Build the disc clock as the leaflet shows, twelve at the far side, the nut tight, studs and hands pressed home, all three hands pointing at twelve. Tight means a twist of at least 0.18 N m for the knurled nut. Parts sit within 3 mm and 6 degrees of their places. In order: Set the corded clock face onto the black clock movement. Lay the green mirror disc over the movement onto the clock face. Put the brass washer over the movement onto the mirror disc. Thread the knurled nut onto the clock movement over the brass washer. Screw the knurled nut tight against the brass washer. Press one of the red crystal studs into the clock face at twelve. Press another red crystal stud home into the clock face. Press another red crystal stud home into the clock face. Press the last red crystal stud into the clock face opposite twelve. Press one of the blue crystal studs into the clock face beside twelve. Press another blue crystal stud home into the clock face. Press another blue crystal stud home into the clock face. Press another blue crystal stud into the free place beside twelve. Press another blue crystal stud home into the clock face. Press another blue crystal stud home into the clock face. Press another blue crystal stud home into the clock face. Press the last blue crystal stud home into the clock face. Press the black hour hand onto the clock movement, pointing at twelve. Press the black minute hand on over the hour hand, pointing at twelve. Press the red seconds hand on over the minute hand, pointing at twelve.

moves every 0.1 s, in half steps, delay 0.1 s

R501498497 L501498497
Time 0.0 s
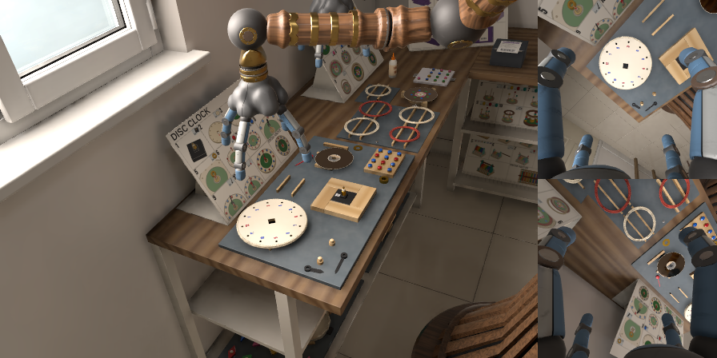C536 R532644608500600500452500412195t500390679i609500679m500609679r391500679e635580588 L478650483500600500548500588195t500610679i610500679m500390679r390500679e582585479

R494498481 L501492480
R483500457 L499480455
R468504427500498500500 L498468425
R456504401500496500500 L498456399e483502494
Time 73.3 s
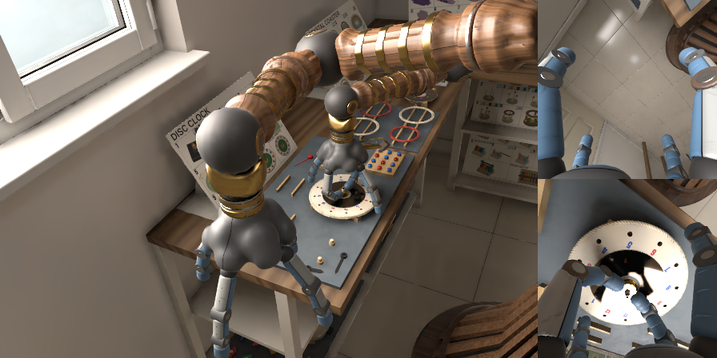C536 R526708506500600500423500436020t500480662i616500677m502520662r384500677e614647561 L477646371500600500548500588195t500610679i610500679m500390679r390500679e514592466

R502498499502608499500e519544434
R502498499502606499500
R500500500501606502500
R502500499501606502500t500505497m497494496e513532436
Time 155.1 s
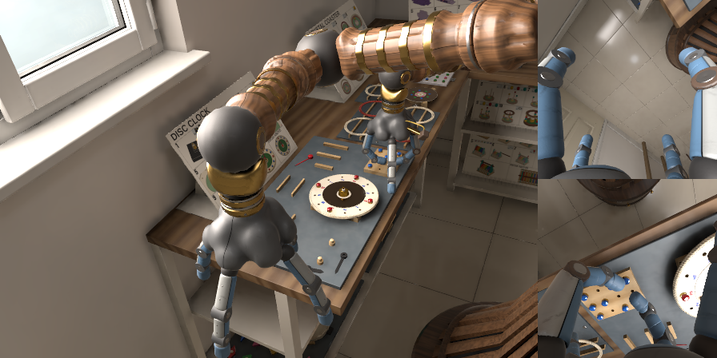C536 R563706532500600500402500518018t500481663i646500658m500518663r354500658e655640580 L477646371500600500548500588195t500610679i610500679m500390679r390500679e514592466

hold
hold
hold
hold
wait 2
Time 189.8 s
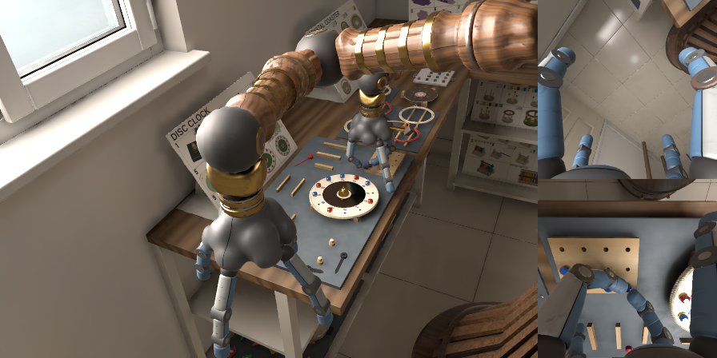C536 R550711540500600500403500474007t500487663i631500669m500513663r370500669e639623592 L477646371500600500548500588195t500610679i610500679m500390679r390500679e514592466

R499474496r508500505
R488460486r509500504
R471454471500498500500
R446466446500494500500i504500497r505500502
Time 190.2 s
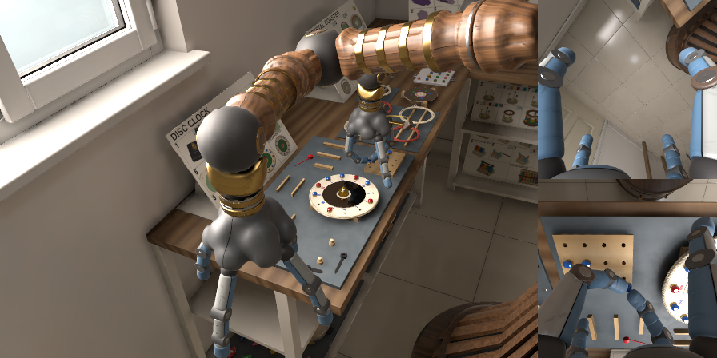C536 R548705538500600500403500474007t500487663i625500674m500513663r381500675e637622593 L477646371500600500548500588195t500610679i610500679m500390679r390500679e514592466

R425484427500494500500e393506470
R414494414500494500500e381508457
R413498412500494500500e384508448
R415498411501494502500e390506441
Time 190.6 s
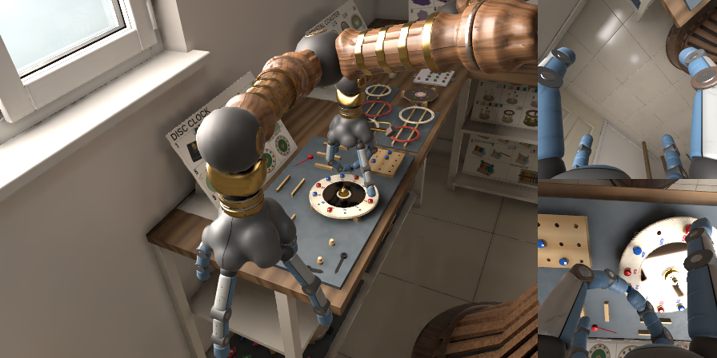C536 R532701522501600500405501470007t500487663i623500674m500513663r384500676e617623587 L477646371500600500548500588195t500610679i610500679m500390679r390500679e514592466

R415498413501492502500e395500437
R418498419499494503500e403496436
R425500427500494504500e418494440
R449506449
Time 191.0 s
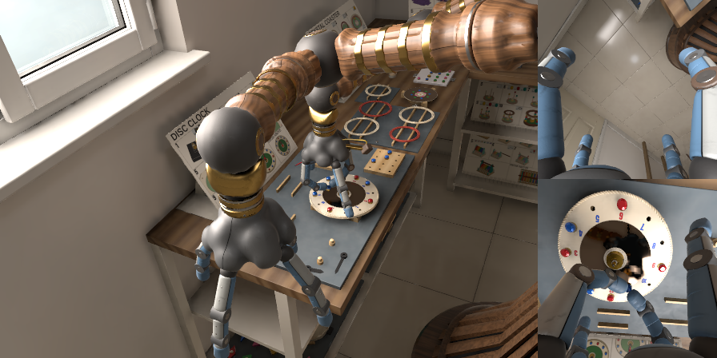C536 R514701503501600500406501466007t500487663i623500675m500513663r384500676e594623573 L477646371500600500548500588195t500610679i610500679m500390679r390500679e514592466

R474512472
R490510491
hold
hold
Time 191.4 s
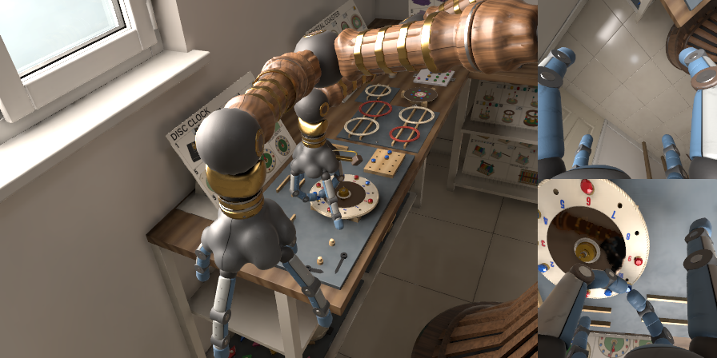C536 R508704497500600501407500464007t500487663i623500675m500513663r384500676e586623565 L477646371500600500548500588195t500610679i610500679m500390679r390500679e514592466

hold
R503506501
R504514500
R504514500
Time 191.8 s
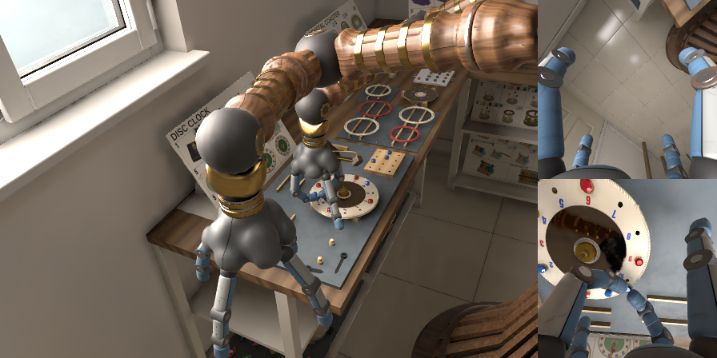C536 R508705498500600500407500464007t500487663i623500675m500513663r384500676e587624566 L477646371500600500548500588195t500610679i610500679m500390679r390500679e514592466

R503508501
hold
R502500499
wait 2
R503504501
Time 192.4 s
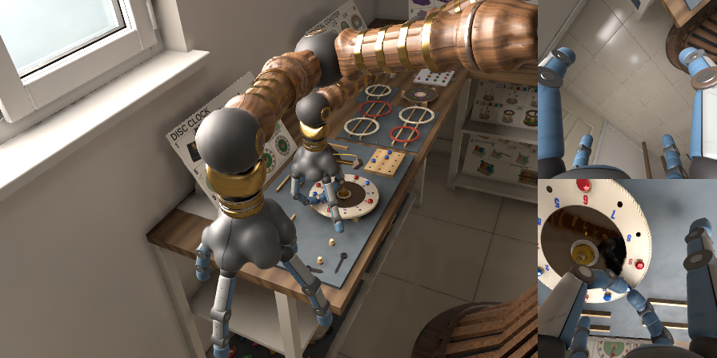C536 R508707498500600500407500464007t500487663i623500675m500513663r384500676e587625565 L477646371500600500548500588195t500610679i610500679m500390679r390500679e514592466

R503510501
R502514499
R502512499
R502512499
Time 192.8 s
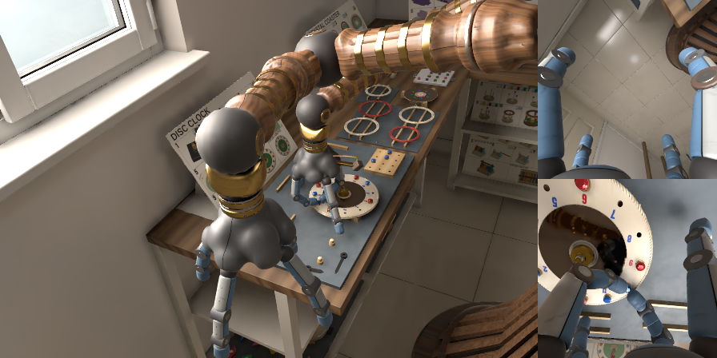C536 R508708498500600500407500464007t500487662i623500675m500513662r384500676e587625565 L477646371500600500548500588195t500610679i610500679m500390679r390500679e514592466

hold
hold
R503504501t500503499i503500498m500496498
R503498501t500501500i501500500m500500501
R502496499t500499500m500501500
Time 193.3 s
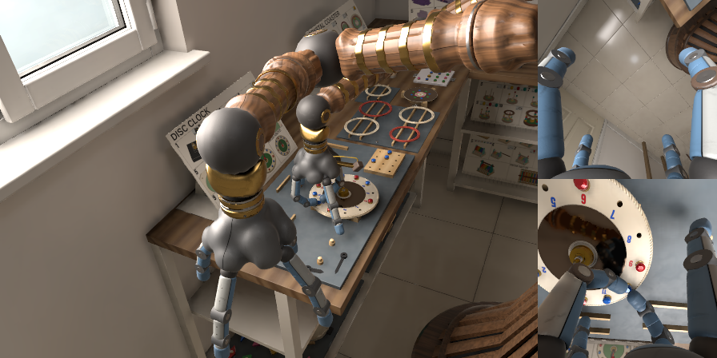C536 R508708498499600500407500464007t500487662i623500675m500514662r384500676e587625565 L477646371500600500548500588195t500610679i610500679m500390679r390500679e514592466

R502492499t500498500i501500499m500502500
R502482499t500497500m500503500
R505474502500498500500t500496500i507500496m500504500r492500496
R517472517500494500500i515500490r481500490e506482521
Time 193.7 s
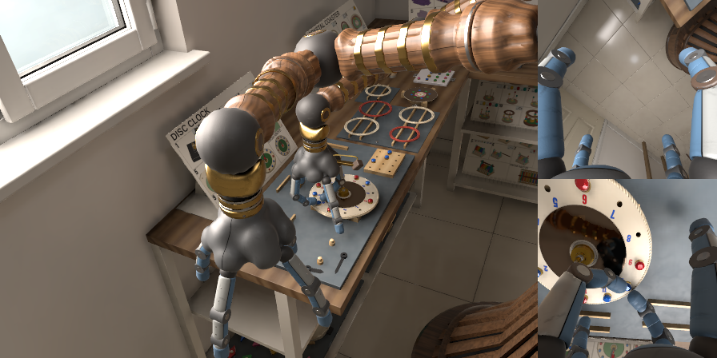C536 R508706498499600500407500464012t500484662i623500674m500516662r384500676e587625565 L477646371500600500548500588195t500610679i610500679m500390679r390500679e514592466

R535474533500490500500r480500488e524482538
R555482557499486498500t500499501i510500493m500501501r482500488e550488553
R573494574499482498500i508500494r488500491e573492563
R582498581500480500500i506500495r492500493e584490565
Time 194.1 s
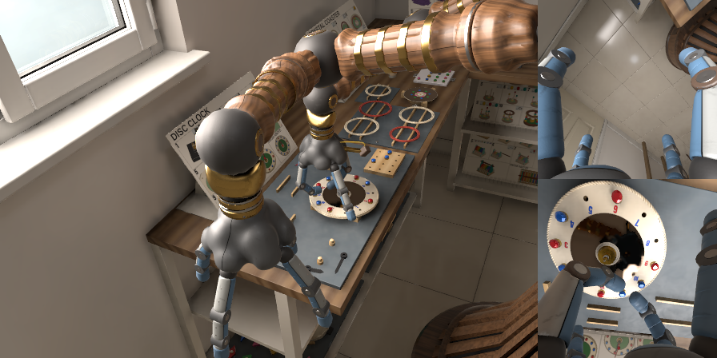C536 R517701507500600500410500456017t500482663i638500664m500518663r361500663e598622577 L477646371500600500548500588195t500610679i610500679m500390679r390500679e514592466

R585498582500480500500i505500495r495500496e588484564
R584498585499480498500i505500496e589478559
R584500585501480497500e589474555
R583500583501480497500e591470550
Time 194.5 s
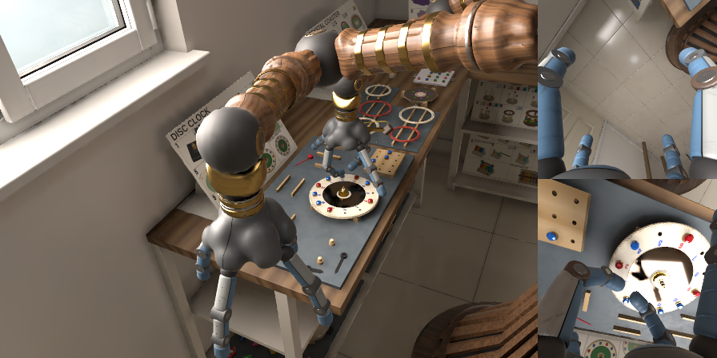C536 R532701523499600500417499444017t500482663i643500660m500518663r354500657e614619588 L477646371500600500548500588195t500610679i610500679m500390679r390500679e514592466

R582500581501482497500e591466543
R574506576499482498500e583466535
R564514563499484498500e569474526
R539524538
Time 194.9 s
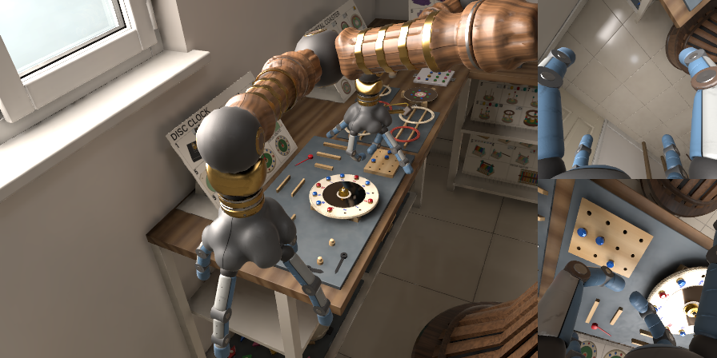C536 R549702541499600500426499433017t500482663i646500658m500518663r354500658e635612598 L477646371500600500548500588195t500610679i610500679m500390679r390500679e514592466

R515528516501498497500
R503520501
hold
hold
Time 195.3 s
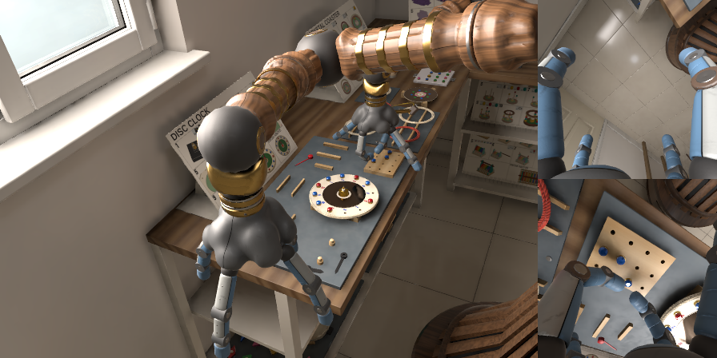C536 R554707547500600500429500430017t500482663i646500658m500518663r354500658e641611600 L477646371500600500548500588195t500610679i610500679m500390679r390500679e514592466

hold
hold
hold
R501498497
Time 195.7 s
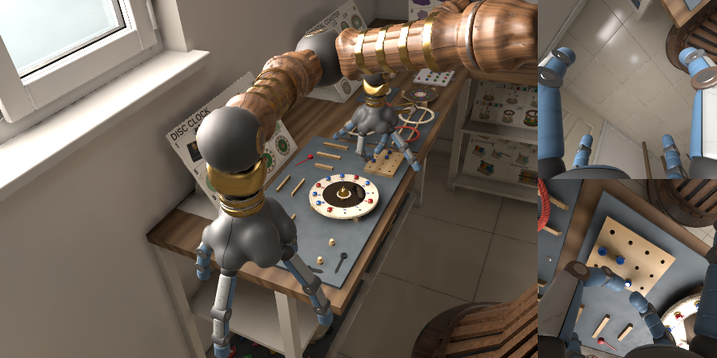C536 R554707546500600500429500430017t500482663i646500658m500518663r354500658e640611600 L477646371500600500548500588195t500610679i610500679m500390679r390500679e514592466

hold
hold
R501498497
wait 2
R499510498
R499520498
R499518498
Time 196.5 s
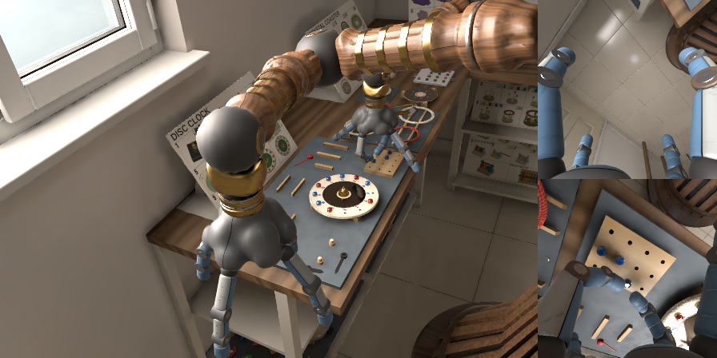C536 R554709546500600500429500430017t500482663i646500658m500518663r354500658e640612599 L477646371500600500548500588195t500610679i610500679m500390679r390500679e514592466

R501512497
hold
R502500499
Rt500503500m500497500
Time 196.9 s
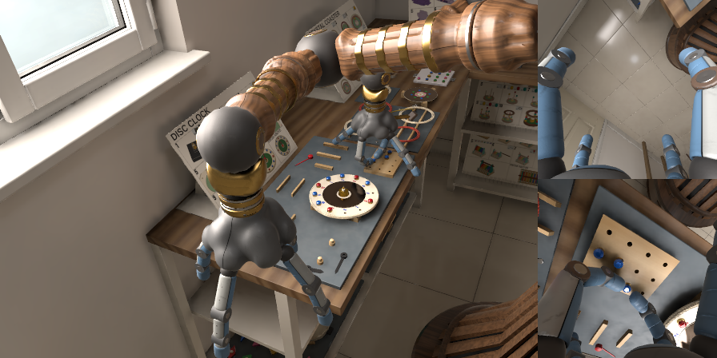C536 R554711546500600500429500430017t500482663i646500658m500518663r354500658e640613598 L477646371500600500548500588195t500610679i610500679m500390679r390500679e514592466

Rt500505500m500495500
Rt500505500m500495500
Rt500505500m500494500
Rt500505500m500494500
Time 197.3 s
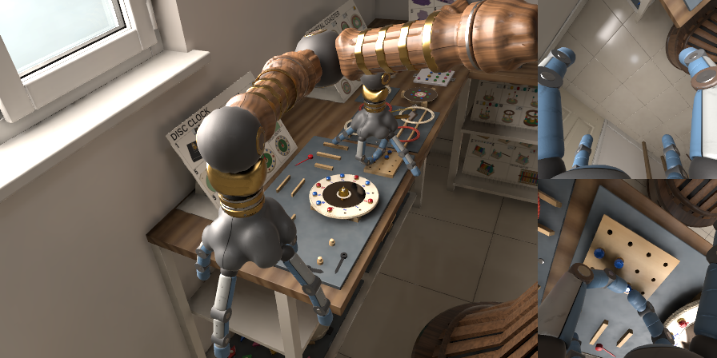C536 R554711546500600500429500430008t500486663i646500658m500514663r354500658e640613598 L477646371500600500548500588195t500610679i610500679m500390679r390500679e514592466

Rt500501499m500498498
Rt500503496i497500502m500495495r502500501
Ri494500505m500494494r505500504
Rt500505496i492500506m500493495r507500506
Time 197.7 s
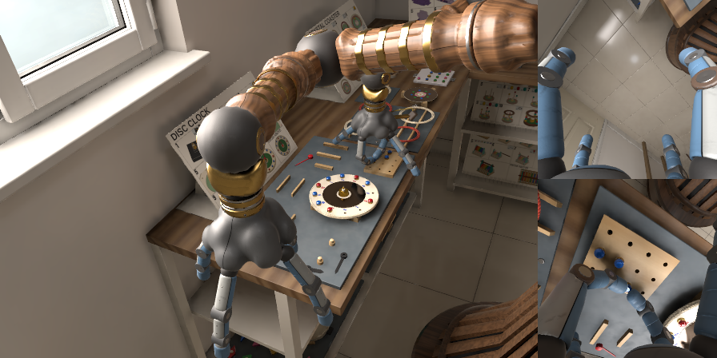C536 R554711546500600500429500430007t500487663i644500659m500513663r356500659e640613599 L477646371500600500548500588195t500610679i610500679m500390679r390500679e514592466

Ri492500506m500492495r508500506
Rt500506496i492500506r508500506
Ri492500505m500491494r508500506
Ri492500505r508500505
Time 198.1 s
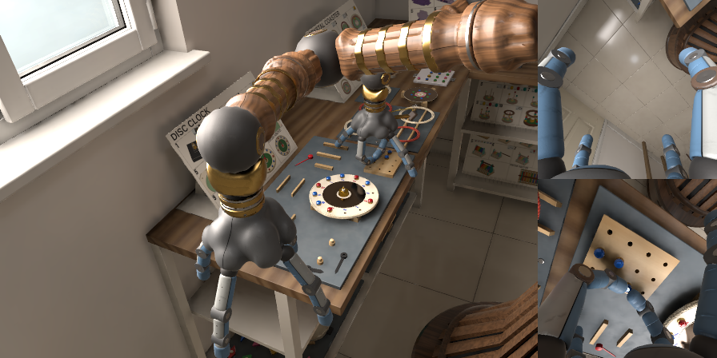C536 R554711546500600500429500430007t500487663i635500666m500513663r365500666e640613598 L477646371500600500548500588195t500610679i610500679m500390679r390500679e514592466

R502498499i492500505r508500505
R502486499i492500505r508500505
R500474496i492500505r508500505
R493462483501496502500t500506496i492500504r508500504
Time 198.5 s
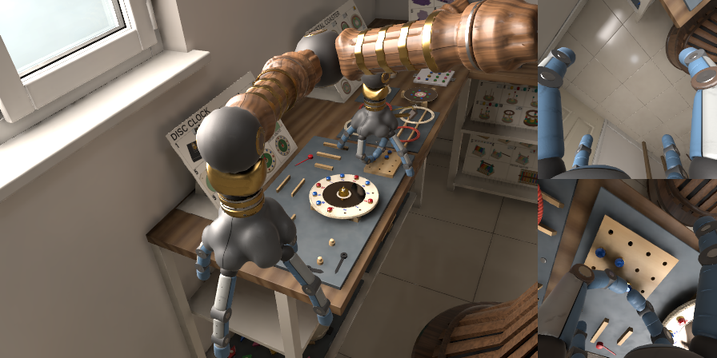C536 R554709546500600500429500430007t500487663i625500672m500513663r374500672e640613599 L477646371500600500548500588195t500610679i610500679m500390679r390500679e514592466

R484456466500492500500i492500504
R468466437500490500500
R456482412500488500500r504500501e413510477
R451492399500486500500e400516465
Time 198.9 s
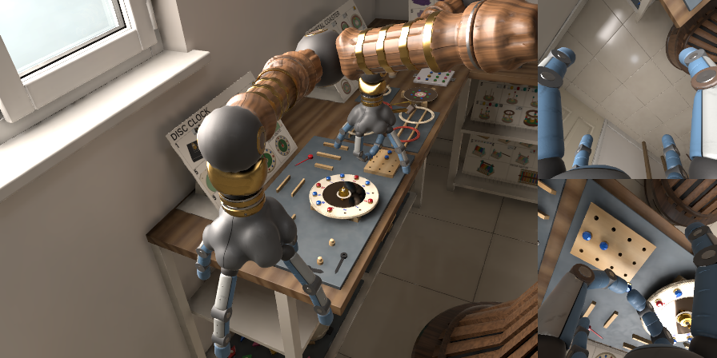C536 R548702534500600500434500425006t500487663i616500677m500513663r382500676e628612597 L477646371500600500548500588195t500610679i610500679m500390679r390500679e514592466

R449498395500486500500e399520457
R449500395500486500500e400522450
R450498397501486502500e403518446
R449498395499486503500e405516441
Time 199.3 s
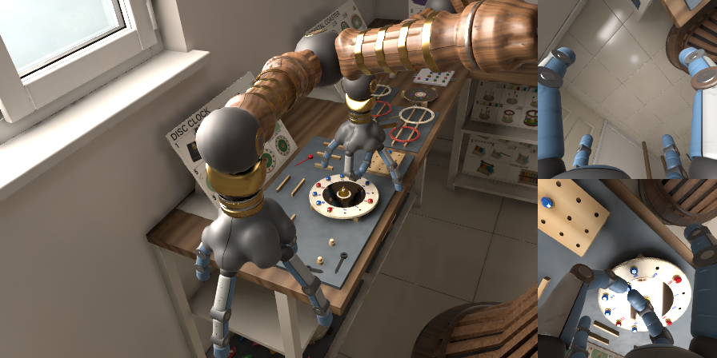C536 R538702514501600500441501419006t500487663i616500677m500513663r385500677e612615589 L477646371500600500548500588195t500610679i610500679m500390679r390500679e514592466

R451498399500488500500e410512437
R454498407500488500500e418510436
R459500415499488503500e433508441
R474508441499492503500e458508459
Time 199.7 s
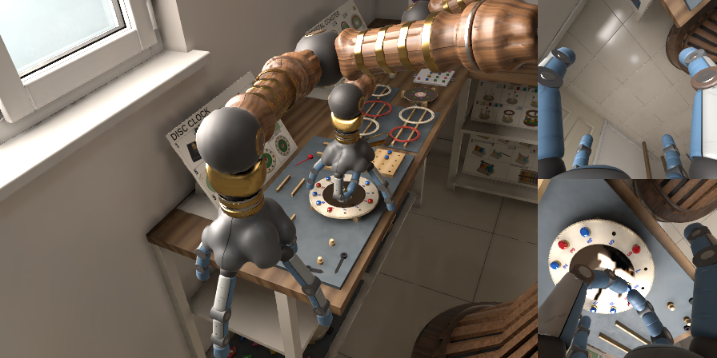C536 R527702492501600501449501414006t500487663i616500677m500513663r385500677e592618575 L477646371500600500548500588195t500610679i610500679m500390679r390500679e514592466

R488512470
R496508491
hold
hold
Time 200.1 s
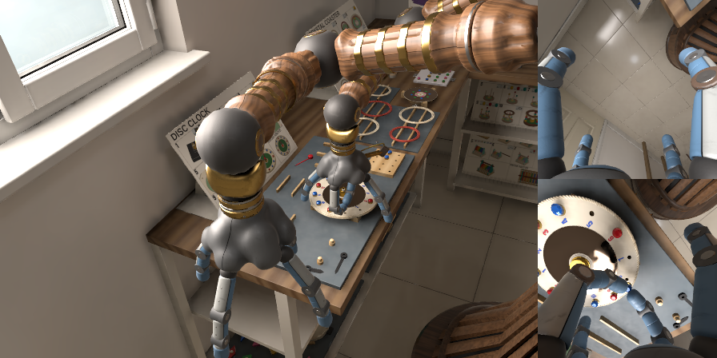C536 R524703486500600501451501413006t500487663i616500677m500513663r385500677e585619569 L477646371500600500548500588195t500610679i610500679m500390679r390500679e514592466

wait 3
R503500501
hold
hold
R504498500
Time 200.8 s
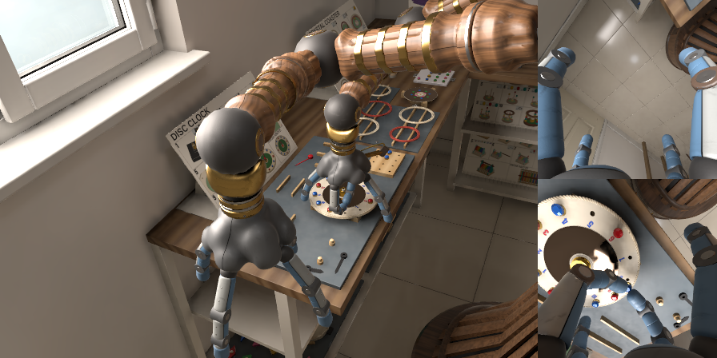C536 R524704486500600500451500413006t500487663i616500677m500513663r385500677e586619569 L477646371500600500548500588195t500610679i610500679m500390679r390500679e514592466

hold
hold
R503506501
R504512500
